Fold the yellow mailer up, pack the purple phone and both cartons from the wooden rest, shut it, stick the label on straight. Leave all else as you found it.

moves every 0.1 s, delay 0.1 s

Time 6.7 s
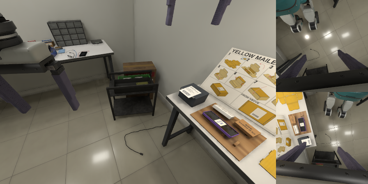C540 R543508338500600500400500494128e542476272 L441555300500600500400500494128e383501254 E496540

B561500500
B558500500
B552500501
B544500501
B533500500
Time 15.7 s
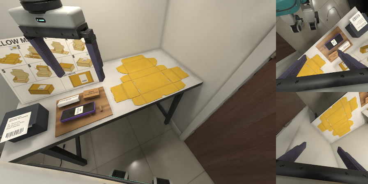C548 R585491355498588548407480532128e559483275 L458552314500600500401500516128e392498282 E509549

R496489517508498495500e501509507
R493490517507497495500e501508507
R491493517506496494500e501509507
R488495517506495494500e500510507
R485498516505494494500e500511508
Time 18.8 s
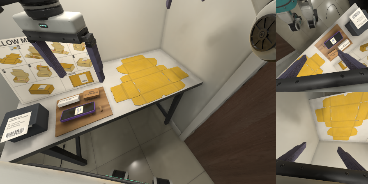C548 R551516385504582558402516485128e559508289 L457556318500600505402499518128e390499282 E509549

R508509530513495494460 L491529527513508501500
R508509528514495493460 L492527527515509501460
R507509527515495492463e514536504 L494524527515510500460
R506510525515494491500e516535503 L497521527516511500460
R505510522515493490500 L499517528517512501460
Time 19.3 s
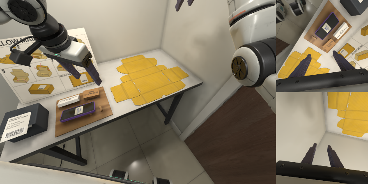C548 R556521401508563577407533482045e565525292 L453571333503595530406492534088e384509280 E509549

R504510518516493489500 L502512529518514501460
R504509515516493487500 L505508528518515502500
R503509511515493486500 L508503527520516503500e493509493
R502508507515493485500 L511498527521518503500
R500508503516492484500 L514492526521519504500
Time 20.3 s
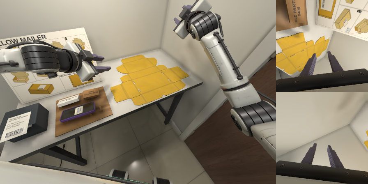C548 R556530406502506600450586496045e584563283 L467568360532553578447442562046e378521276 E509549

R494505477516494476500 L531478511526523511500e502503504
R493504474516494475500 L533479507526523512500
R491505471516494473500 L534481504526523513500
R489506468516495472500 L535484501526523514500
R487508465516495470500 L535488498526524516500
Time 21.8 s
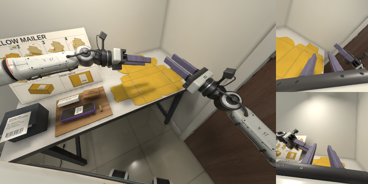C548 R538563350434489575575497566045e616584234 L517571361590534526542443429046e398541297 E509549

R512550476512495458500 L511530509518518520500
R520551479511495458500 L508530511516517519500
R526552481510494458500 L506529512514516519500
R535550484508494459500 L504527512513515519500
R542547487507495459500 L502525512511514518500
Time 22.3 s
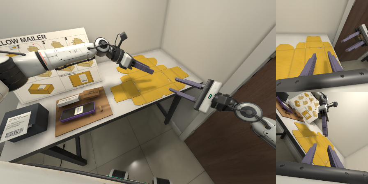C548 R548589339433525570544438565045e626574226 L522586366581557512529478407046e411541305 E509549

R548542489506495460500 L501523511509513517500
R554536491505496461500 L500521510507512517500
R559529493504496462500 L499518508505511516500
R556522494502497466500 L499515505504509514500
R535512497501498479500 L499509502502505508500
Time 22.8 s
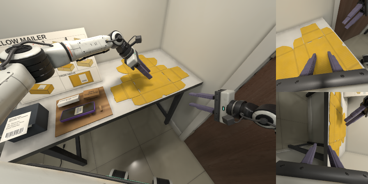C548 R580610333463562569478422559045e635557219 L522599372560580504507499400046e434537311 E509549

R512504499
hold
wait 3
R499500500
R498500500
hold
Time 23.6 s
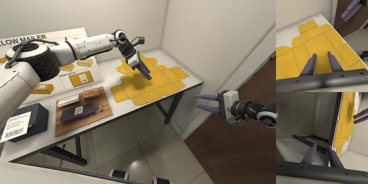C548 R583611333467564569473424558045e635556218 L522599372559581503506500400046e435537312 E509549

hold
hold
R500504501 L501514501
R500508502 L502527501
R499510503 L502528500
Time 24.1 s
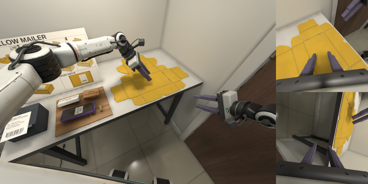C548 R582612333467564569473424558045e635557219 L522603372559581503506500400046e436538312 E509549

R499509502 L500519501
R499508502 L500510500
R500509503 L500509498
R500510503 L504509491
R500510503 L508508483
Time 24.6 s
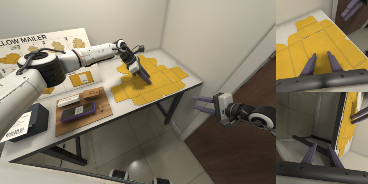C548 R582617335466564569473423558045e634560220 L523608372560580504506500400046e437542311 E509549

R500509503 L510509476
R499509503 L511509475
R499509503 L511509475
R500509502 L510509477
L507509484
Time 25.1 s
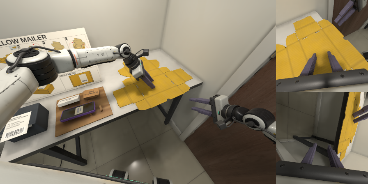C548 R582622336467564569473424558045e632564222 L528608361559580504507500400046e431540311 E509549

R500502501
hold
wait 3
R501500501
R502501501
hold
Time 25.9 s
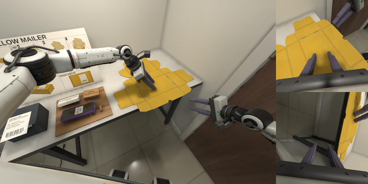C548 R582622336467564569473423558045e632564222 L528608360559580504507500400046e431540311 E509549

hold
hold
R497500511
R494500522
R493498525500499500500
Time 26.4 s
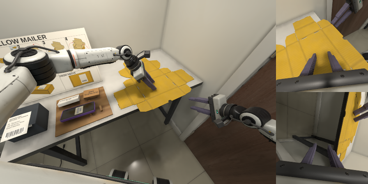C548 R581622340467564569473423558045e631565223 L528608360559580504507500400046e431540311 E509549

R495494523
R500485515
R504476507
R501470502
R494471499
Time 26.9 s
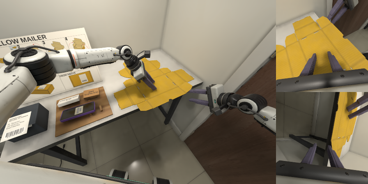C548 R580615348466565568472424558045e629567231 L528608360559580504507500400046e431540311 E509549

R485477494
R478486489
R474497487
R474506487
R477516489500499500500
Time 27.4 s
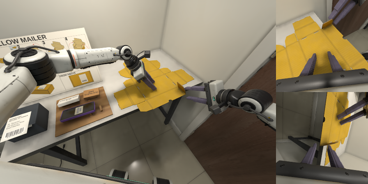C548 R570606343466564569472423558045e630566231 L528608360560580504506500400046e431540311 E509549

R483522492
R490516495
hold
hold
R498501499
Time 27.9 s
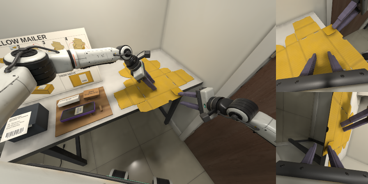C548 R564613340466564569472423558045e627571230 L529608360560580504506500400046e431540311 E509549

R487500494
R475499489499499501500
R469499489499495504500
R468500491499491507500
R467500493498488509500
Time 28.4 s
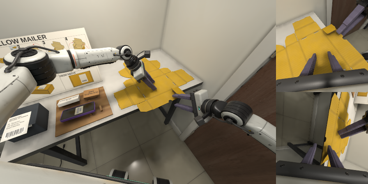C548 R551612335458563565472422556045e625574231 L529608360560580504506500400046e431540311 E509549

R468499495497486511500
R470499496498486511500
R471499496498486511500
R473496495498487510500
R477491497498489509500
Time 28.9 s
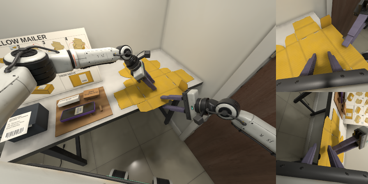C548 R536611333433555550474419553045e624574236 L529608360560580504506500400046e431540311 E509549

R486486498499494505500
R495481501499498501500
R498482504495499498500
R497485507490500496500
R496490510487501494500
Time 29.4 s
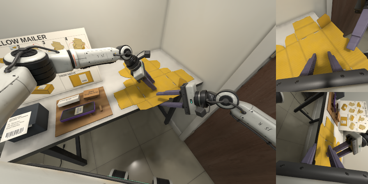C548 R530604332427555541472422556046e622573242 L528608360559580504506500400046e431540311 E509549

R495494511485501493500
R495498511484500492500
R496502509484500492500
R497504508484501492500
R497505507485501492500
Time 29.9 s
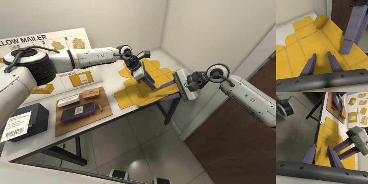C548 R528602336437574521462447576046e615567260 L528608360559580504506500400046e431540311 E509549

R498503506491501495500
hold
hold
R500501504496501498460
R500500505491500495460
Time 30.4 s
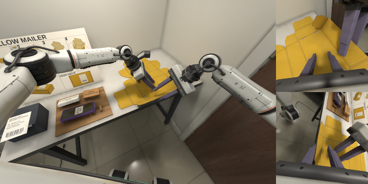C548 R528603337442580511460459582045e609563268 L528608360559580504506500400046e431540311 E509549

R500499506489500494460
R500500507489500494461
R500502506490500494500
R500502504490500494500
R500502504490501494500
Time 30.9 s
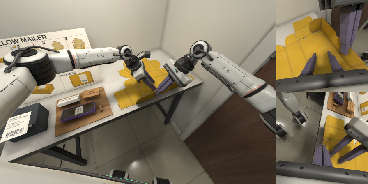C548 R527602339450586494456481588003e600557278 L529608360560580504507500400046e431540311 E509549

R500502504490501495500 L499505496
R500502503494501496500 L497487495
L493467494498499500500e489477500
L490458495495496497500e483477498
R502502498 L486466494490493495500
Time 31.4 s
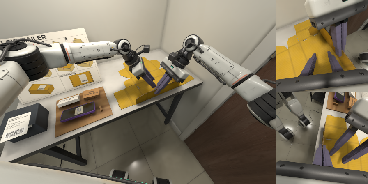C548 R527602340454588484456493589003e591553284 L526599358560580503508498400046e428536311 E509549

R506499487499502500500 L485477494487491494500
R511495474497504501500 L485483494486490493500
R512488469496504502500 L485487492486489493500
R511483471494504504500 L483489492485488492500
R510479474492504505500 L481489492482487491500
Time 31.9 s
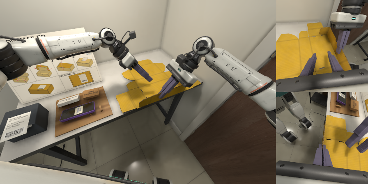C548 R531598329452587485461494592003e601555278 L518588354569572497525472407046e416532308 E509549

R510476477491504506500 L480488492481486490500
R509473479492503507500 L480488491481485490500
R509472480492503507500 L480487491480485490500
R510471483491503507500 L480487491480485490500
R509473486491503507500 L479488491480485490500
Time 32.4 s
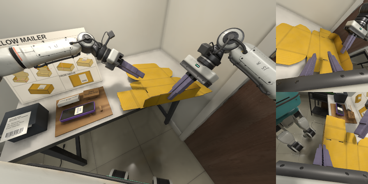C548 R537584318441578478468503595003e611554271 L507581350582556495539436434046e401536300 E509549

R505483491494502505500 L479487491481485489500
L479488491481485489500
R500500500 L480488491480485490500
L480487491480485490500
L480488491481485490500
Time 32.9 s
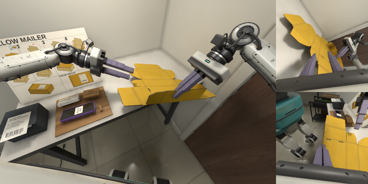C548 R539578314436573475470507595003e614553268 L495574345592539503538411476046e386539287 E509549

L480490491481485490500
L482496492480485490500
L485504494482486490500
L496523499488491493500
L509537504494496497500
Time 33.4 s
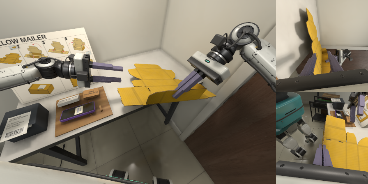C548 R539578315436573475470507595003e614553269 L486572341595525518522404518046e375539272 E509549

L522531507497502499500e516515522
L530517508499507498500e523511531
L534510509499509498500e527513532
L533509509498509499500e530514531
L531509508498510499500e532511530
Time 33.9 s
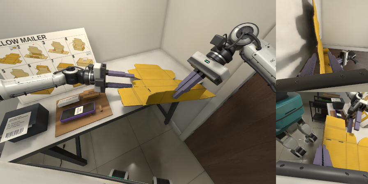C548 R539578315437573475470507595003e614553268 L500585345597522508520404521046e385547284 E509549

L530508508498511498500e535510528
L528507507498511497500
L526507506498511497500
L525507505497512498500
L523506505497511498500
